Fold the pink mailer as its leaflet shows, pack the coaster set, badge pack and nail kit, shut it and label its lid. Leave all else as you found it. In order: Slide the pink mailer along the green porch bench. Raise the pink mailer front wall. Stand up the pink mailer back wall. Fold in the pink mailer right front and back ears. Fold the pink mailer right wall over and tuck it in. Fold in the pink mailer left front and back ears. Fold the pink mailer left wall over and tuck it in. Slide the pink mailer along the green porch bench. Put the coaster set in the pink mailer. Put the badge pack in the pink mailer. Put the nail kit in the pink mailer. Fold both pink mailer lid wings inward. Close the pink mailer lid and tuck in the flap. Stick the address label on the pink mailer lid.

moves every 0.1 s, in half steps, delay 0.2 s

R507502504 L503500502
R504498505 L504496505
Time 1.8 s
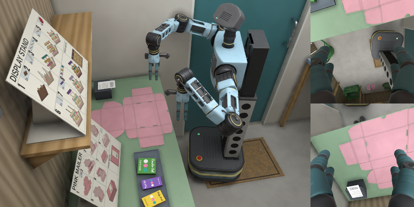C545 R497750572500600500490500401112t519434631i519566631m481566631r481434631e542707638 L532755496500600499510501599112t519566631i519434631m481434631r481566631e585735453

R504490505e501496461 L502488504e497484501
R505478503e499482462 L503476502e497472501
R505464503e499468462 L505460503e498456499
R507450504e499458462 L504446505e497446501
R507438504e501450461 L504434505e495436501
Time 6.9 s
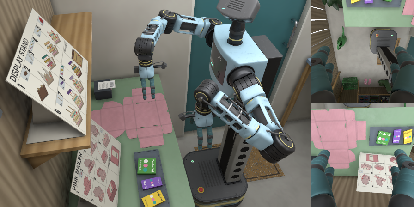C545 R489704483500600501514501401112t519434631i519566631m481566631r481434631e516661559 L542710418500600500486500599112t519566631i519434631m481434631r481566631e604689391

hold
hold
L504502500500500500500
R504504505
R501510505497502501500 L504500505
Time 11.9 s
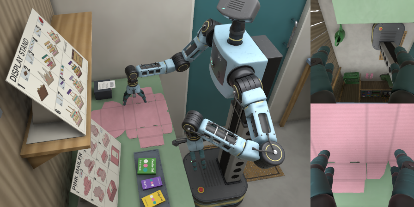C545 R464793553500600500401500485112t519434631i519566631m481566631r481434631e539739581 L540750420515599500490501599112t519566631i519434631m481434631r481566631e604713397

L495622647496558502500e442582561
L496606661496566507500e436576564
L497588671494572513500e432566566
L499570675494578517500e429554567
L502554674493580524500e430542565
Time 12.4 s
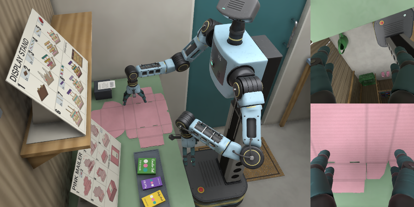C545 R464793553500600500401500485112t519434631i519566631m481566631r481434631e539739581 L539777444517598492524504597112t519566631i519434631m481434631r481566631e595730408

L508538668492580528500e432532562
L510524661493580531500e435524557
L517514649492578533500e438514552
L520506634494574534500e443506545
L524500618494568534500e449500537
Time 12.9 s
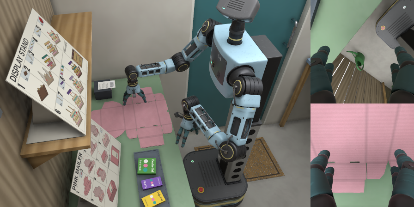C545 R464793553500600500401500485112t519434631i519566631m481566631r481434631e539739581 L539788477494598482570517570112t519566631i519434631m481434631r481566631e581741423

L525496602495562532500e455498529
L525496586495554527500e461494521
L524496568495546523500e468492514
L522496553496536519500e475490503
L517498538499526513500
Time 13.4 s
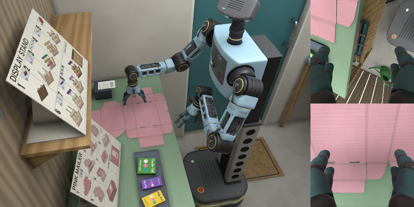C545 R464793553500600500401500485112t519434631i519566631m481566631r481434631e539739581 L543787500464592487587538530112t519566631i519434631m481434631r481566631e571743435

L512500523499516509500
L506500513
hold
hold
hold
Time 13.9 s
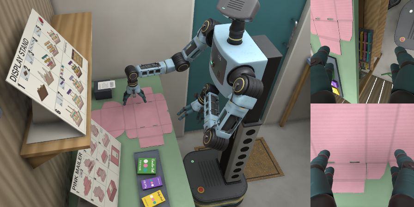C545 R464793553500600500401500485112t519434631i519566631m481566631r481434631e539739581 L545786508453588493587547514112t519566631i519434631m481434631r481566631e567743439

hold
hold
L504504505
hold
hold
L504504505
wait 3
R505524503 L505510503499500502500t500492500i500508500m500508500r500492500
R507548504 L509518505499500506500t500488500i500512500m500512500r500488500
R509570505500498500500 L515532507498500511500t500488500i500512500m500512500r500488500
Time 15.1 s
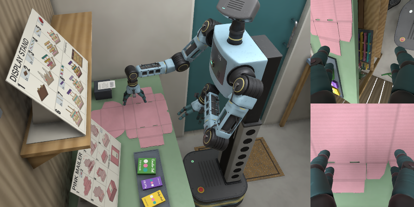C545 R464793553500600500401500485112t519434631i519566631m481566631r481434631e539739581 L546787508453588493587547514112t519566631i519434631m481434631r481566631e568743439

R508576507 L521544508497500517500t500489500i500511500m500511500r500489500
R508566507 L524554507498500520500t500489500i500511500m500511500r500489500
R507552504499500502500 L525558508496502521500t500489500i500511500m500511500r500489500e512504496
R505536503 L522550506497502517500t500490500i500511500m500511500r500489500
R505526503 L517538506497502512500t500497500i500505500m500505500r500495500
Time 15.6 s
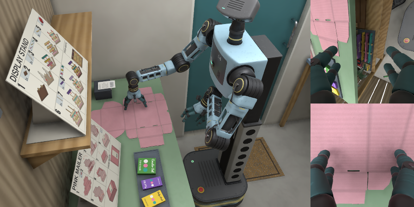C545 R464805554501600500401501484112t519434631i519566631m481566631r481434631e539739579 L548793509447584492583554513084t519549631i519449631m481449631r481551631e570745441

L511522505t500486499i500522498m500522498r500478498
R505514503 Lt500497500i500505500m500505500r500495500
Lt500485497i500522496m500522496r500478496
Lt500505500i500493500m500493500r500507500
hold
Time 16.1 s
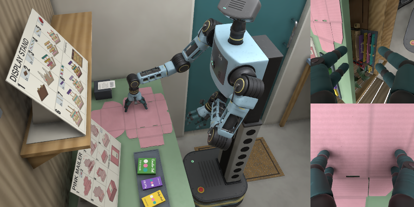C545 R464808554500600500401500484112t519433631i519566631m481566631r481434631e538739578 L551799509439579491578561511050t519534631i519468631m481468631r481532631e572746443

hold
Rt500501501r500501501
Rt500502501
Rr500502501 L496504502
hold
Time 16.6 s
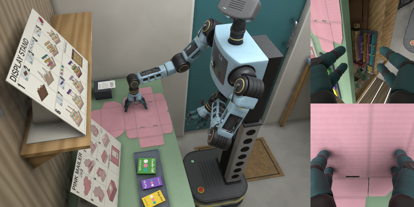C545 R464808554500600500401500484112t519433631i519566631m481566631r481433631e538739578 L551799509440579491578561512061t519539631i519462631m481462631r481538631e572746443

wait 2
L500502504
Rt500502501r500502501
hold
R510514503t500503501r500503501
R517516506 L501506503
R533516511 L499510502
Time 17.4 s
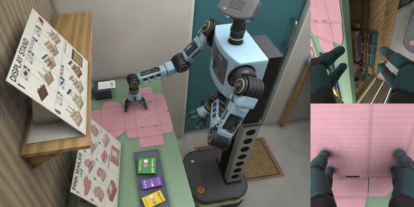C545 R464808554500600500401500484112t519433631i519566631m481566631r481433631e538739578 L550800509440579491578561512062t519539631i519461631m481461631r481539631e572746443

R555518517r500502500 L499514502
R578520522 L501518503
R594518527 L502522504
R602518529t500499500i500496502m500497502r500499500 L501524505
R602518532t500499499m500496502r500498500 L500528504
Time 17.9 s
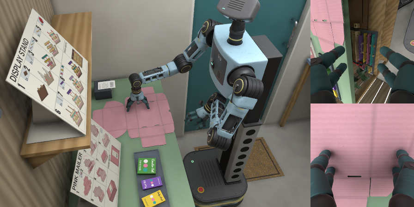C545 R470808555501600500401501484112t519436632i519569630m481569630r481436631e544743582 L550801509440579491578561512062t519539631i519461631m481461631r481539631e573747443

R598518524t500499499i500495502m500495502r500498500 L498530503500500500500
R590518513t500499499r500498500 L499530502
R578518491t500498500i500494502m500494502 L499528502
R561518465m500494502 L499524502
R546518439i500494502m500494502 L501518503
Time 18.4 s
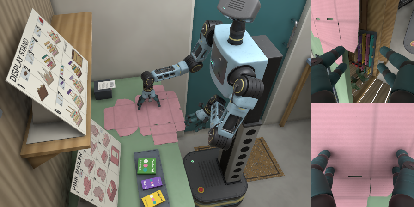C545 R488808559500600500401500484112t519435631i519568630m481568630r481435631e561749590 L550806509439579491578561512062t519539631i519461631m481461631r481539631e574747443

R533518419i500494502m500494502r500499500 L501514503
R526518411i500495502 L499510502
R521518407r500501500
R518518417t500502501i500496502r500502501
R515518437t500503501r500503501
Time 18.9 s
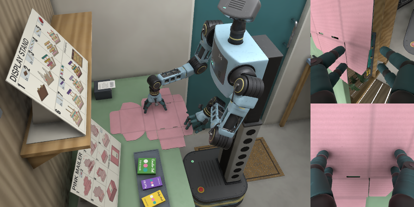C545 R496808548499600501401500485112t518432630i519565631m481566631r481432630e565750586 L550809510439579491578561512062t519539631i519461631m481461631r481539631e574747444

R512518458t500504501
Ri500497502m500497502r500504502
R507518488t501504502
Rt501504502r500505502
Rt501505502i500497501
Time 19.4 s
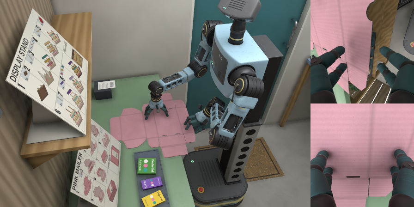C545 R497808537499600500401499485112t518432630i519566631m481565631r481432630e564751579 L550810509439579491578561512062t519539631i519461631m481461631r481539631e574747444

hold
Rt501505502r500505501
Rm500496501
Rt501505502 L500504500
Rr500505502
Ri500496501m500496501
Rt501506502r500506502 L502502501
hold
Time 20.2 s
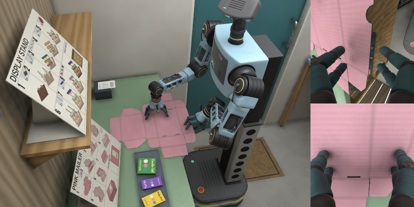C545 R498808536499600500401499484112t518433631i519566631m481566631r481433630e564751579 L550810509439579491578561512062t519539631i519461631m481461631r481539631e574747444

Rr500506502
Rr500506503
L497504501e488492486
Rt501506503 L484504500e483488482
L469504497e477486479
L461492495501500498500
Rr500507503 L461478495500500496500
Rt501507502m500495502 L467460496503500488500
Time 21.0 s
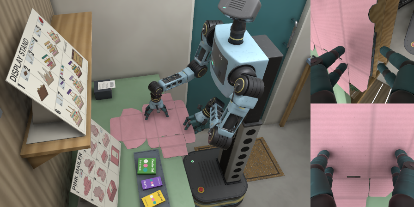C545 R498808536500600500401500484112t518433631i519566631m481566631r481433631e564751579 L548810509439579491578561512062t519539631i519461631m481461631r481539631e573747443

Ri500495502 L472446497502500480500
L466438498503500472500
L457438497505500465500i500502500m500502500e461466460
L444446496505500461500t500494500i500507500m500507500r500491500e457464462
Rm500494503 L435456496506500459500t500490500i500514499m500514499r500485499e457462467
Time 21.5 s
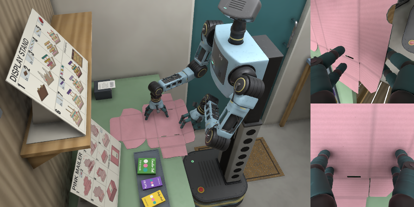C545 R498808536500600500401500485112t519434631i519567630m481567631r481434631e564751579 L542802507447585492584553512065t519542631i519461631m481461631r481542631e568744439

Ri500494503 L429472494508500460500t500487499i500517498m500517498r500480498e460466473
L424486494507500462500t500492499i500509498m500509498r500487498e463468480
L423502493506498466500t500491499i500507499m500507499r500488499
Rt500505502i500493503r500506502 L424514494505498473500i500502500m500502500r500492499
L436524494505498480500t500496500i500499501m500499501r500495500
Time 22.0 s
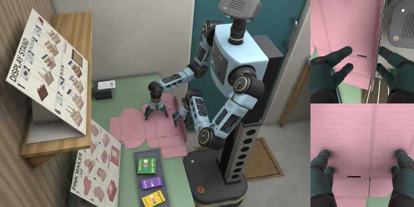C545 R498808536500600500401500485112t519435631i519567631m481567631r481434631e564751579 L530795506472596495595528513041t518533631i519476630m481476630r481532631e560738436

Rm500493503 L449526495503500488500t500498500i500497501m500497501r500497500
Rm500493502 L469522497t500499500i500496501m500496501r500499500
Ri500493502 Lt500499500i500496501m500496501
Rt500505502i500492502m500493502 Lr500499500
Rr500506501 L495506501t500499500
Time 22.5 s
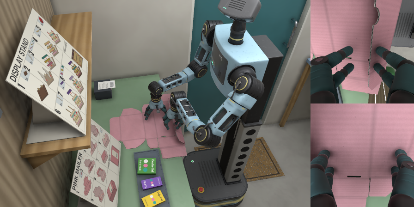C545 R498808535500600500401500485112t519434631i519567631m481567631r481434631e564751579 L519798505486599498598514514040t518532631i519475630m481475630r481531631e556736438

Li500498500m500498500
Lr500498500
hold
L502502501501500498500r500498500
Rm500492503r500506503 L512494500500500496500
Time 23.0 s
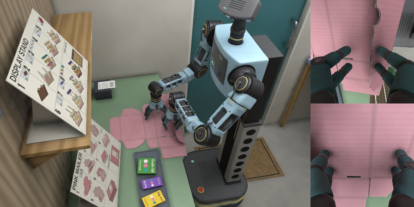C545 R498808535500600500401500485112t519434631i519566631m481567631r481434630e564751579 L518798505486599498598514514045t518533631i519472631m481472631r481533631e556736438

Ri500492503 L528484500501502494500
L546472502501502491500
R505512503 L551462493501502491500
R503502502 L541456478501500491500t500499500
R502490504500500500500 L516456463503490490500
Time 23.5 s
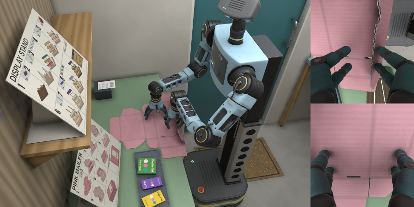C545 R497808535500600500401500485112t519434631i519566631m481566631r481434631e564751579 L523795504490599499599510513045t518532631i519472631m481472631r481533631e557736436

R507478504500502500500t500505501m500493502 L489462449509476489500e514474438
R521474508t500504500i500495500m500495500r500505500 L467472443517456484500t500506500i500491500m500491500r500506500e517474438
R548478510t500501498i500499498m500499498r500501498 L451480442524440480500t500507500i500489500m500489500r500507500
R567488513500502500500t500501498m500500498r500500498 L442488441528430477500r500507500
R578496514t500502499i500499499m500499499r500502499 L438490441531424476500i500495500m500495500
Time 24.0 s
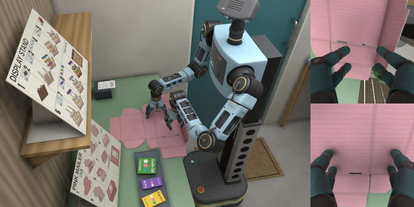C545 R499805536500600500401500486103t519440632i519559633m481559633r481440633e565751579 L523787496498600505596501528050t518534631i519468631m481468631r481534631e559733428

R569504514t500512502i500482503m500482503r500518503 L435494442532422478500
R548510510t500501500i500499500m500499500r500502500 L434496443532420478500
R526518507 L425500450532420478500
R513526506r500493498 L415508463532420478500
R507530504 L402516476531422476500
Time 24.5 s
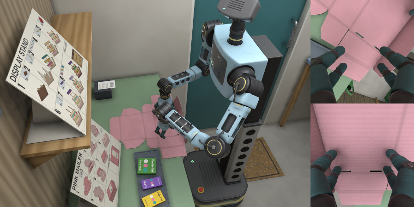C545 R511804537500600500401500487090t519445632i519552633m481552633r481448633e576752584 L510785484506596528567475570061t518539631i519462631m481462631r481539631e564731420

R504532505 L394522485531422476500
R502526504498500503500 L392524493532422478500
R505518503498500508500 L393526496531422479500
R505516503498500515500 L405530499528432482500
R507514504496500526500m500501499 L428534503520450486500
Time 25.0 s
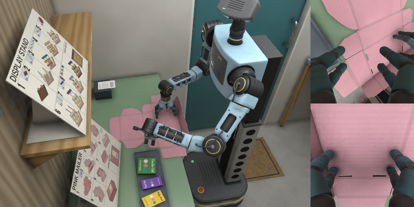C545 R512808538499600500401499487100t519441631i519558631m481558632r481442631e577752584 L489788480500586551516449585061t518539631i519461631m481461631r481539631e562733424

R509512505496500530500 L455542508511468493500
R509512505496500530500t500502500i500501499 L477552512
R507514504497500524500t500502501 L490556513500494500500
R505516503497500517500 L495550511
Ri500501500 L498536511
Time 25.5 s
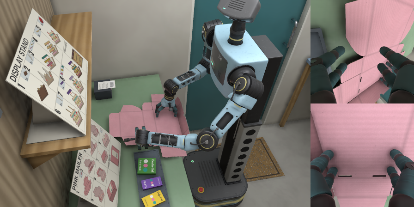C545 R512807538485599498402484487100t519441630i519558631m481558631r481442631e583751588 L476795480491579560487439578061t518539631i519461631m481461631r481539631e557734434

L502520508
Rt500502501
hold
Rr500500501
Ri500501501m500500501
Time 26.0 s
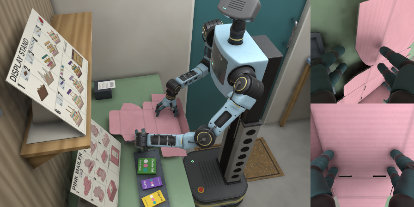C545 R513807538481598497403481487101t519442631i519558631m481558631r481442631e585751590 L475801481490580560487440579061t518539631i519461631m481461631r481539631e555735438

L503500502500500500500
L506500509509500501500
L510500515521500504500
L517500526535502505500
L520498536542502507500
L526498546547504507500
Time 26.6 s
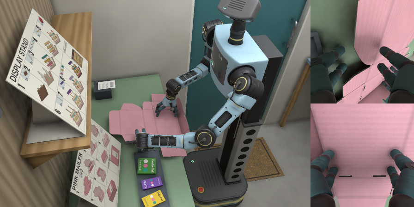C545 R513807538481598497403481487100t519442631i519558631m481558631r481442631e585751590 L476801482490577563487436576061t518539631i519461631m481461631r481539631e555735438

R501520503501500503500 L529496553549504508500
R498520503501500498500 L527494556544506513500
R498522503501500491500i500500499 L523492554535506519500
R496524502501502482500 L521492543522506530500
R495526501502504478500 L524494531509504538500
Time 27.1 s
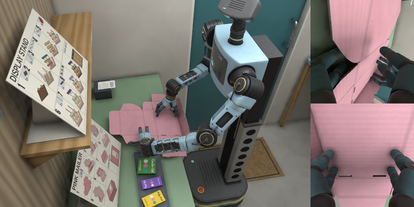C545 R513807538482598498403482486101t519442631i519558632m481558631r481442631e584751589 L480800491489553584494415553061t518539631i519461631m481460631r481539631e557739443

R496526502503504476500t500503501 L524494519503502546500e539520489
R497526501502504480500t500504501m500500499 L523494512498502550500
R499524502501504487500 L524494510495502551500m500502500
Ri500501500 L527492509492504549500
Rt500505501r500502500 L532490510488508547500
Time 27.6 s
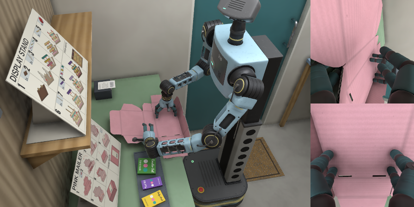C545 R512808537498600500401498486101t518441631i519558631m481558631r481441631e577752585 L483799496481541589519413545063t518539631i519460631m481460631r481539631e565743443

L538490511482512545500
Rt501505501i500501501m500500501 L542494512479514543500i500503501
Rr500502501 L544496513476512544500
Ri500501501 L545500511474512543500m500501501
R501520503500502500500r500502501 L543504510472510542500i500503500
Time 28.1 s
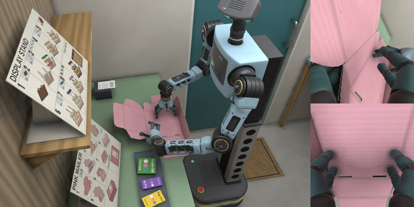C545 R512808537500600500401500486101t518441631i519558630m481558630r481441631e576752584 L488797497473542587549428550063t518539631i519459631m481461631r481539631e576747440

L543506510472510542500i500503500
Rr500503501 L541510509472508542500i500504500
Rt501505502 L540514508471506541500
L539518505470506542500m500499500
L537520504470504542500
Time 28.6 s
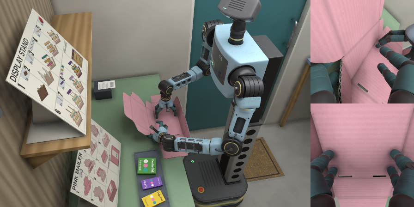C545 R512808537500600500401500486100t518442631i519558631m481558631r481441631e577752584 L496797498466548581570456556062t518539631i519460631m481462632r481539631e587748436

L536522503470502542500m500499499
L533522504471500543500i500503499m500499499
L530520504474500543500
Rt501506501 L527522505481500540500i500505499
Rr500504501 L523524505486498534500
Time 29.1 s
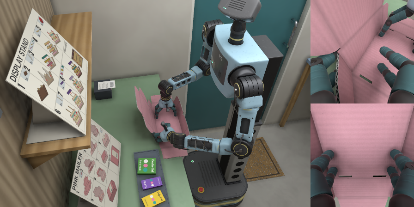C545 R512808537500600499401500486100t518442631i519558631m481558631r481441631e576752584 L502801497453552572580490560063t518539631i519459631m481461631r481539631e598748435

L516524505i500507500
L510524506495498511500
Rm500498500 L507524504i500508500
Rm500498501
Li500509500r500503501
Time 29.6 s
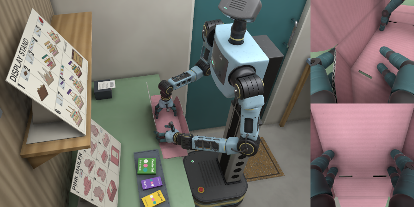C545 R512808537500600500401500486100t518442631i519559631m481559631r481442631e576752584 L505803497442546567579510561064t518539631i519458631m481461631r481538631e604748436

Li500509500
Rt502504501m500497501 Li500510500r500504501
hold
R500512504r500502501 Lr500505501
R502498508500500500500i500499500 Li500509500r500505502
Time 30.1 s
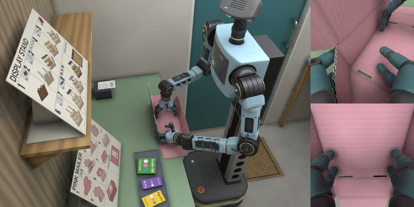C545 R512808537500600500401500486100t518442631i519559631m481559631r481442631e576752584 L505804497442545568579509561063t518539631i519460631m481461631r481537630e603748436

R500484528496500500500t501504501
R494476560489500498500m500497501
R490472594481500496500t499511500i500489500m500489500r500511500 Lr500504502
R485476617474500493500t499509499i500488500
R481484631469500493500t499507499i500489500m500490499 L508522507i500505499
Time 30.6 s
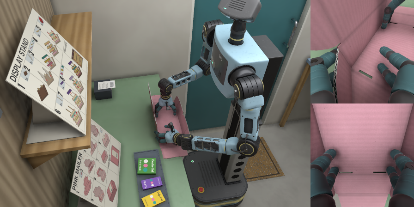C545 R512806541500600498401500486096t520446632i519558631m481557632r481444632e577752586 L505804497443546568579508561060t518539631i519463631m481461631r481539631e604748436

R475494637466500494500i500496500m500497499r500502499
R473500638470500496500i500500499m500501500r500499500 Lr500505501
R469502633476500497500t500512500i500483500m500484500r500516500 Li500505500m500500501
R454502610t500501500i500499500m500499500r500501500 Lr500506501
R433502572493498500500t500498500i500501500m500500499r500500499 Li500505500
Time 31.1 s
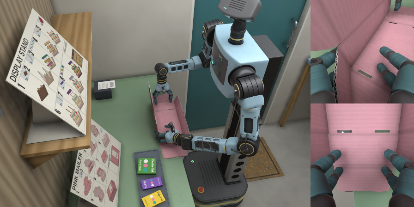C545 R508803565505597478401502485076t519455631i519547631m481547631r481453631e581748600 L505804497443546568579508561061t518539631i519462631m481461631r481538631e604748436

R419504530497496501500i500506499m500505499 Li500505500
R414502492500492500500i500503500 Lr500507501
R433502457500484500500i500501500m500501500r500499500
R465502430502472501500 Lr500507501
R498502426502466501500 Lm500501499r500507501
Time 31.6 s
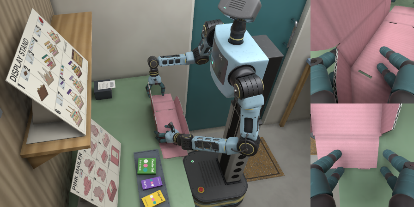C545 R496803578506595471401501483073t519456631i519545631m481544631r481455631e570746604 L505804497443546568579508561061t518539631i519462631m481461632r481538631e604748436

R523502444502466501500 Li500504500r500507501
R541502467502466501500
R559502487502462501500 Lr500508501
R570502500503456502500
R576502509503452502500
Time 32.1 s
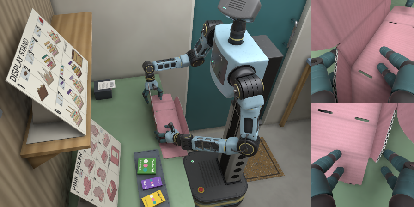C545 R494803566511596474407501463074t519455631i519545631m481545631r481455631e564746600 L505804497443546568579508561061t518539631i519462631m481462631r481538631e604748436

R578504514503454502500
R575504522503458502500i500497500 Lm500499500
R569504537502476501500 Lr500509501
R562504556499502497500i500496500 Li500504499
R556504562498524496500 Li500503499
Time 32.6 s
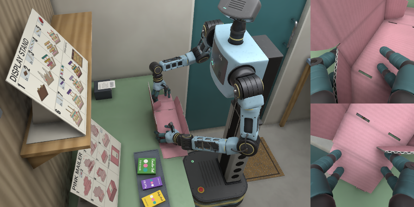C545 R509802567516597481423501437076t519455631i519547631m481545631r481455631e573744608 L505804497443546568579508561061t518539631i519462631m481462631r481538631e604748436

R549504553495538497500i500499500
R546504540495546497500i500501500
R545504530495548497500e558502486 Lr500510501
R542504523498550496500
R538504514498548496500 Li500504500
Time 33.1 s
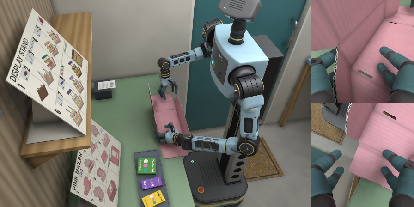C545 R520803577514596478415500447073t519455631i519544631m481545631r481455631e586741614 L505804497443546568579508561062t518539631i519461631m481461631r481538631e604748436

R531504503499550497500
R522504490500550500500 Lm500500501r500511501
R519504481500550500500
R516504474500548500500 Li500503501
R514504473503548499500
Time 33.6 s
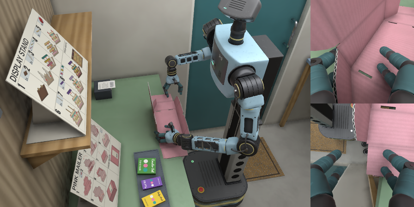C545 R527803578507596472402501479073t519455631i519545631m481545631r481455631e599740610 L505804497443546568579508561062t518539631i519461631m481461631r481538631e604748436

R514502473503548499500 Lr500511501
R514502473503548499500
R513502475500544500500 Lr500512501
R510504480500534500500
R506504490500522500500 Li500504499m500500499
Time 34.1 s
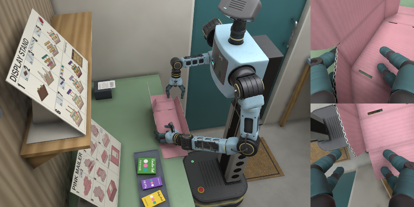C545 R530803573497596473401501514073t519455631i519545631m481545631r481455631e608741601 L505804497443546568579508561062t518539631i519461632m481461632r481538631e604748436

hold
hold
hold
hold
hold
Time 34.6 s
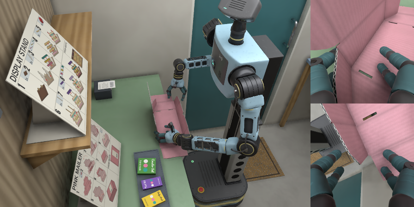C545 R531803570493596474404501529073t519455631i519545631m481545631r481455631e611741596 L505803497443546568579508561062t518539631i519461631m481461631r481538631e603748436

Lr500512500
R498506503
R498508503 Lr500513500
hold
hold
Lm500501500
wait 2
R479502499t500489500i500511500m500511500r500489500
R456502495 Lm500500501
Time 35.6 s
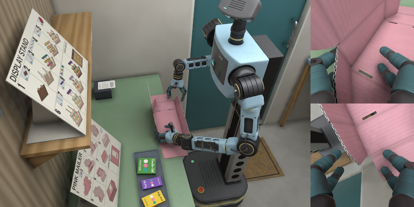C545 R531803570493596474404501529073t519455631i519545631m481545631r481455631e611741596 L505804497443546568579508561062t518539631i519461631m481461631r481539631e603748436

R432502492
R419504491
R410502490
R410502490
R424502491
